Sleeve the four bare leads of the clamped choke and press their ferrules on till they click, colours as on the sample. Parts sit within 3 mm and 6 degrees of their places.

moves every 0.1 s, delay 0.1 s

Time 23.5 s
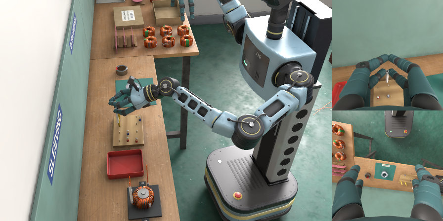C543 R517658567500600500528500404112t519434631i519566631m481566631r481434631e550639625 L455708486410542506507500600000t519508631i519495631m481489631r481508632e568702442

L529474443500489500500e529489472
L530480438500489500500e532491472
L531482437500490500500e536493472
L531483436500490500500e535492475
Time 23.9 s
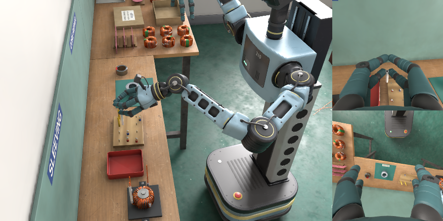C543 R517658567500600500528500404112t519434631i519566631m481566631r481434631e550639625 L464699467409542496495500600000t519508631i519495631m481489631r481508632e577699433

L531483436500490500500
L531483437500490500500
L531483437499490500500
L531483438499490500500i500504498
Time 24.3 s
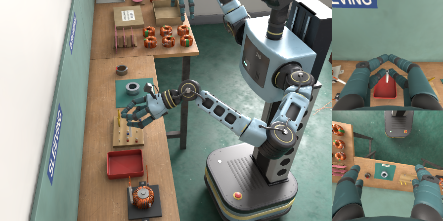C543 R517658567500600500528500404112t519434631i519566631m481566631r481434631e550639625 L472695449410542488486500599000t519508631i519495631m481489631r481508632e589697426

L531483437500490500500
L530485440500490500500e531493489
L524493452500492500500e525495492
L517501467e520496494
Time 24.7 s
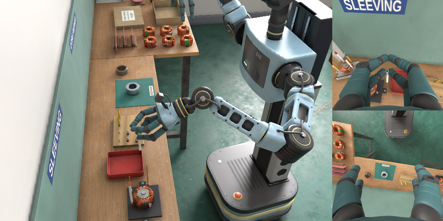C543 R517657567500600500528500404112t519434631i519566631m481566631r481434631e550639625 L481690430412542478476500597000t519508631i519495631m481489631r481508632e599695423

L510505482500497500500e512499497
hold
Lt500499499
hold
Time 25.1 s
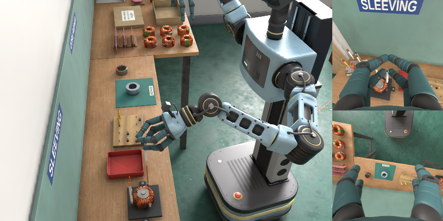C543 R517658567500600500528500404112t519434631i519566631m481566631r481434631e550639625 L484691423413542475473500596000t519508631i519495631m481489631r481508632e602695422

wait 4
L501499502
hold
hold
hold
Lt500498499
hold
hold
L501507502
L500515502
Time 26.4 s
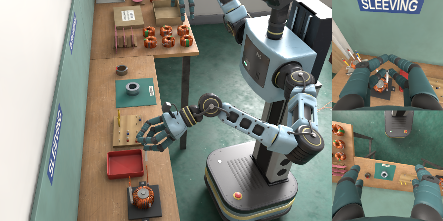C543 R517658567500600500528500404112t519434631i519566631m481566631r481434631e550639625 L484691423413542475473500596000t519508630i519495631m481489631r481508632e602695422

L501519502
L501519501
L501517501
L501519501
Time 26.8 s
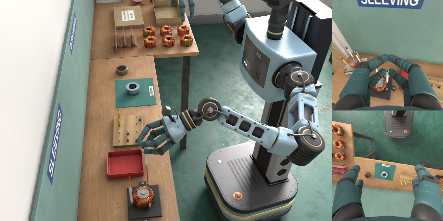C543 R517658567500600500528500404112t519434631i519566631m481566631r481434631e550639625 L484697423413542475472500596000t519508630i519495631m481489631r481508632e603697421

L500526501
L501535501
L501543501
L501547501
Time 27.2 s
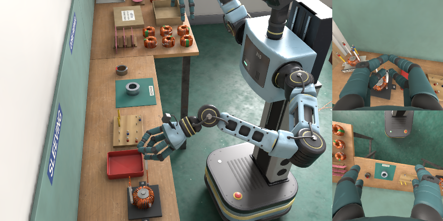C543 R517658567500600500528500404112t519434631i519566631m481566631r481434631e550639625 L484705424413542475473500596000t519508630i519495631m481489631r481508632e605699421

L501545501
L501539501
L501526501t500501500i500500499m500504498r500496498
Lt500504501i500494500m500499499r500502499
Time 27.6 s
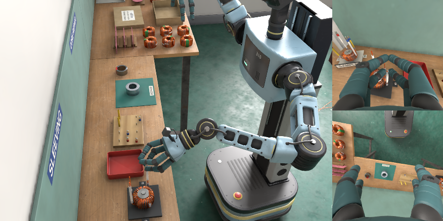C543 R517658567500600500528500404112t519434631i519566631m481566631r481434631e550639625 L484719423413542475473500596000t519508630i519495631m481489631r481508632e606703421

Lt500507501i500490501m500496500r500506500
L501501501t500505501i500491501m500496500r500506500
Lt500503500i500494500r500505500
Lr500502500
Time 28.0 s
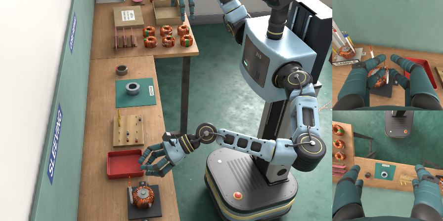C543 R517658567500600500528500404112t519434631i519566631m481566631r481434631e550639625 L484721423413542475473500596011t519514631i519486631m481486631r481514631e607703421

hold
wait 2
L511493506
L519488514
L518487530500502501500
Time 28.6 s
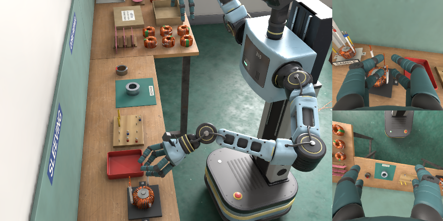C543 R517658567500600500528500404112t519434631i519566631m481566631r481434631e550639625 L485721424413542475473500596014t519515631i519485631m481485631r481515631e608703421

L509491545500505503500e499498500
L492499557500507504500e481506504
L478504563499509504500e467512508
L469508567499509504500e458518512
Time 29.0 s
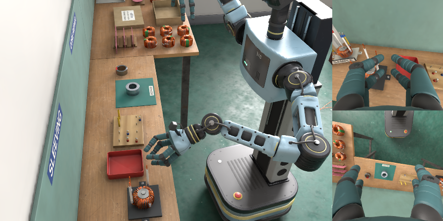C543 R517657567500600500528500404112t519434631i519566631m481566631r481434631e550639625 L487718437411540479477499597014t519515631i519485631m481485631r481515631e606703422

L465509568499510504500e453520517
L465510569500509505500e451520521
L465510569500509505500
L465510569499510505500
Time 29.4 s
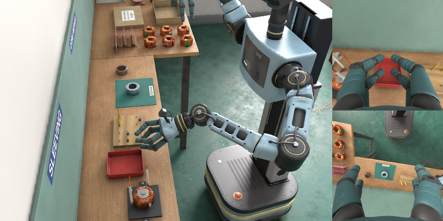C543 R517658567500600500528500404112t519434631i519566631m481566631r481434631e550639625 L476721458407536488486499599014t519515631i519485631m481485631r481515631e591709427

L464510569499510505500
L464511569499510505500
L464511569499510505500
L464511568500509505500
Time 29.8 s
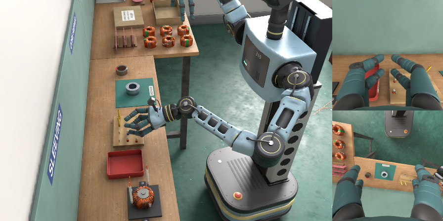C543 R517658567500600500528500404112t519434631i519566631m481566631r481434631e550639625 L465724479405531497496499600014t519515631i519485631m481485631r481515631e577716438

L466511565500509505500e465522547
L473514552500507504500e475524543
L482517536499505503500
L491514520
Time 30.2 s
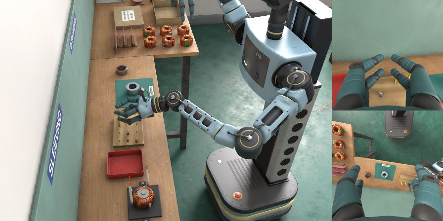C543 R517658567500600500528500404112t519434631i519566631m481566631r481434631e550639625 L454728498404527505505500600014t519515631i519485631m481485631r481515631e568722451

L497509509500502501500
hold
L500501500
hold
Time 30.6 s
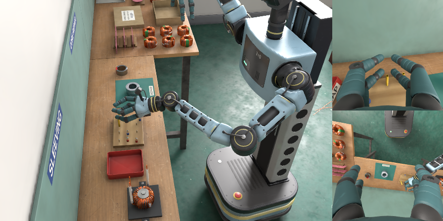C543 R517658567500600500528500404112t519434631i519566631m481566631r481434631e550639625 L453731501404526507507500600014t519515631i519485631m481485631r481515631e568724453

hold
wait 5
L502499499
L502499498
hold
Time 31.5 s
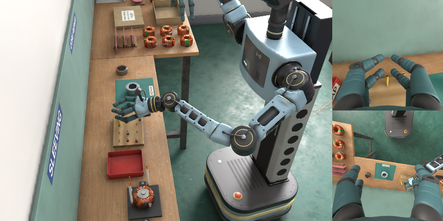C543 R517658567500600500528500404112t519434631i519566631m481566631r481434631e550639625 L453731501404526507507500600014t519515631i519485631m481485631r481515631e568724453

L501499499
hold
hold
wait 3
L501505500
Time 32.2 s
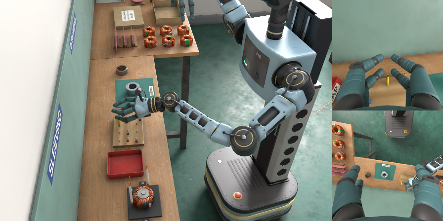C543 R517658567500600500528500404112t519434631i519566631m481566631r481434631e550639625 L453731501404526507507500600014t519515631i519485631m481485631r481515631e568724453

L501510501
L501514501
L501514500
L501510500
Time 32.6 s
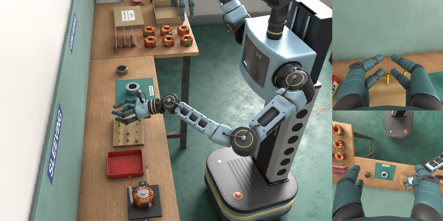C543 R517658567500600500528500404112t519434631i519566631m481566631r481434631e550639625 L453735501404526507507500600014t519515631i519485631m481485631r481515631e569726454

hold
hold
Lt500495500i500505500m500505500r500494500
hold
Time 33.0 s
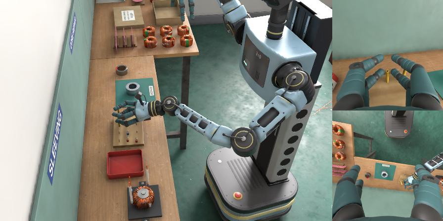C543 R517658567500600500528500404112t519434631i519566631m481566631r481434631e550639625 L453736501404526507507500600012t519514631i519486631m481486631r481514631e569727454

Lt500495500m500505500r500494500
Lt500495500i500505500m500505500r500494500
Lt500495500i500505500m500501500r500499499
Lt500495500i500505500m500500499
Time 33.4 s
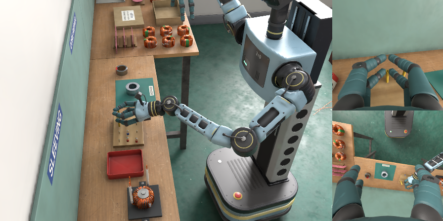C543 R517658567500600500528500404112t519434631i519566631m481566631r481434631e550639625 L453736501404526507507500600000t519507631i519492631m481489632r481510632e569727454

Lt500499500i500501500m500503499r500496499
Lt500497498i500505497m500508497r500491497
Lt500498498i500504497
Lt500496497i500507496m500510496r500489495
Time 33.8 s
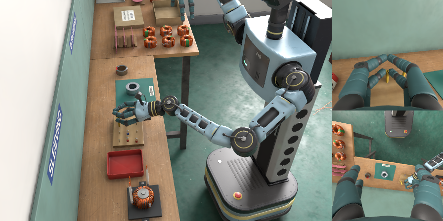C543 R517658567500600500528500404112t519434631i519566631m481566631r481434631e550639625 L453736501404526507507500600000t519506631i519493630m481490631r481509632e569727454

Lt500498499i500503498m500507497r500493497
Li500503499m500507498
hold
L501498500
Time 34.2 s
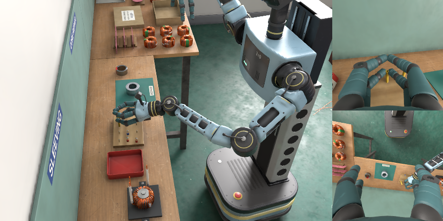C543 R517658567500600500528500404112t519434631i519566631m481566631r481434631e550639625 L453736501404526507507500600000t519506630i519493630m481489632r481508631e569727454

L501488500
L501475499
L502457496
L504447491500499500500
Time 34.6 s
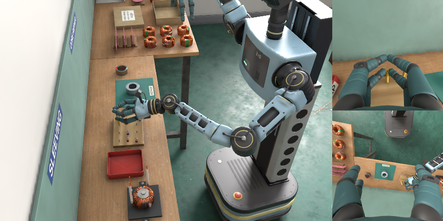C543 R517658567500600500528500404112t519434631i519566631m481566631r481434631e550639625 L453731501404526507507500600000t519506630i519493630m481490632r481508631e568725453

L507449477500497500500
L510458461500494500500
L513469447500491500500e515486474
L515475438500490500500e519487471
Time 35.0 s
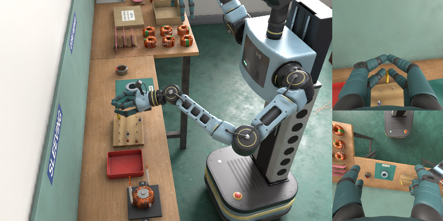C543 R517658567500600500528500404112t519434631i519566631m481566631r481434631e550639625 L455716489403526501501500600000t519506630i519493630m481490632r481508631e569719447

L516479434500490500500e522487471
L516480433500490500500e524488472
L516481432500489500500e524488474
L516481433500489500500e524488476
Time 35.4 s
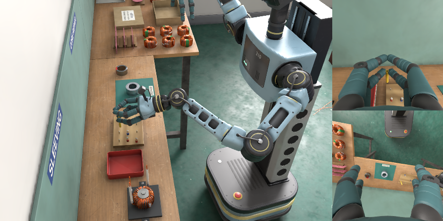C543 R517658567500600500528500404112t519434631i519566631m481566631r481434631e550639625 L459711471404526492492500600000t519506630i519493630m481490632r481508631e577715438

L516481432499489501500e524488478
L516480433499489500500
L516480432500489500500
L516480432500489500500
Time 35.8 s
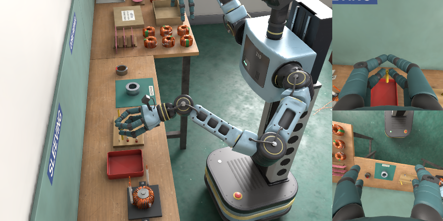C543 R517658567500600500528500404112t519434631i519566631m481566631r481434631e550639625 L464705450405526481481500598000t519506630i519493630m481490632r481508631e584712432

L516481432500490500500e520488486
L516482434500490500500e519486487
L516486437500490500500
L514493443500490500500
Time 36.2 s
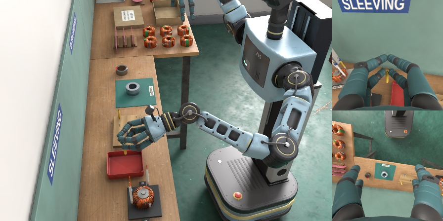C543 R517658567500600500528500404112t519434631i519566631m481566631r481434631e550639625 L468700429408526471470500596000t519506630i519493630m481490632r481508631e590708427

L511505457
L507515473
L504516487
hold
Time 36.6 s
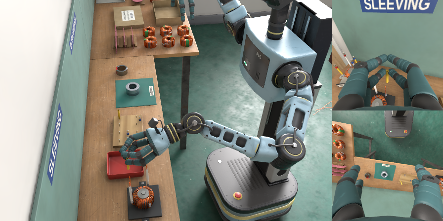C543 R517658567500600500528500404112t519434631i519566631m481566631r481434631e550639625 L471703417410526466465500594000t519506630i519493630m481490632r481508631e594708426

hold
hold
hold
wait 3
L501499502
